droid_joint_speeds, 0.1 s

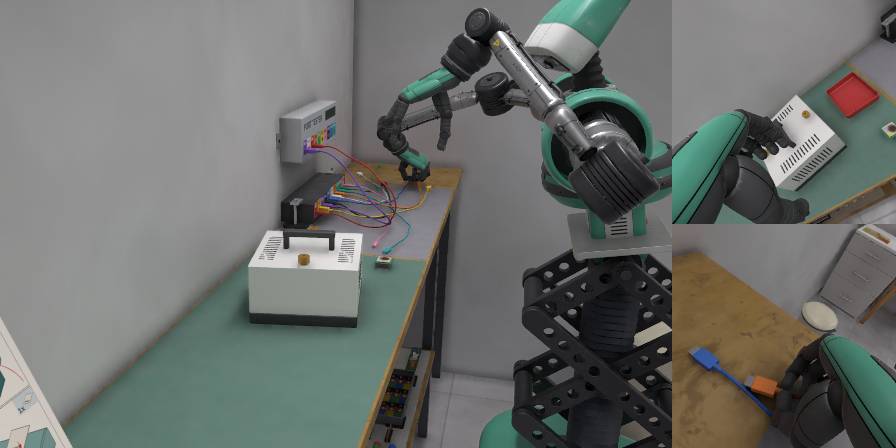R joints 108 50 -126 56 -91 100 -6, 504 -547 10, 10 -28 -95, -96 -27 -2, 0, tips 18 39 106, 19 55 107, 7 44 66, -10 41 59, -22 41 53. L joints -29 85 85 131 94 -97 36, 373 332 308, 0 0 -100, -100 0 0, 61, tips 15 -9 125, 21 -85 126, 4 -85 125, -12 -86 122, -27 -87 110. Torso joints 188. Base. Camera 210 1541 538, 24 -92 -30, -97 -26 1

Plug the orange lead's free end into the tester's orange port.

[0.04, 0.01, 0.01, 0.02, -0.01, 0.04, 0.00, 1.00, 0.000, 0.000, 0.000, 0.000, 0.000, 0.000, 0.000, 0.000, 0.000, 0.000, 0.000, 0.000, 0.000, 0.000, 0.000, 0.00, 0.00, 0.00, 0.00, 0.00, 0.00, 0.00, 0.37, 0.000, 0.000, 0.000, 0.000, 0.000, 0.000, 0.000, 0.000, 0.000, 0.000, 0.000, 0.000, 0.000, 0.000, 0.000, 0.000, 0.000, 0.000, 0.00]
